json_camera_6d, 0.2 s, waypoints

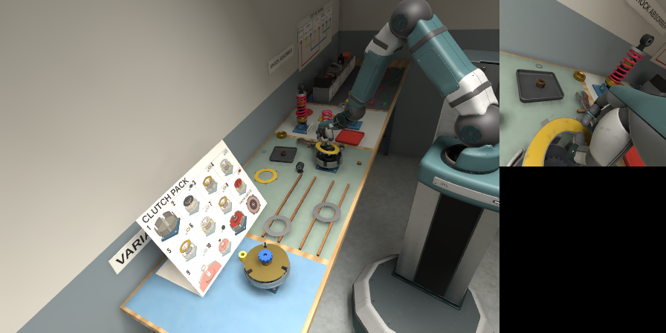R 312 -97 1310, -9 82 56, -35 -56 75, 5, tips 18 32 107, 18 60 108, 6 44 69. Base. Camera 809, -13 -80 -59
{"arm": {"position": [0.312, -0.097, 1.310], "rotation": [-0.932, 0.126, -0.339, -0.350, -0.556, 0.754], "gripper": 0.005, "thumb": [0.018, 0.032, 0.107], "index": [0.018, 0.060, 0.108], "middle": [0.006, 0.044, 0.069]}, "base": [0.000, 0.000, 0.000]}

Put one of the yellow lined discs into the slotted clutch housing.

{"arm": {"position": [0.314, -0.088, 1.317], "rotation": [-0.926, 0.169, -0.338, -0.375, -0.510, 0.774], "gripper": 0.000, "thumb": [0.017, 0.034, 0.105], "index": [0.019, 0.056, 0.106], "middle": [0.006, 0.044, 0.069]}, "base": [0.000, 0.000, 0.000]}
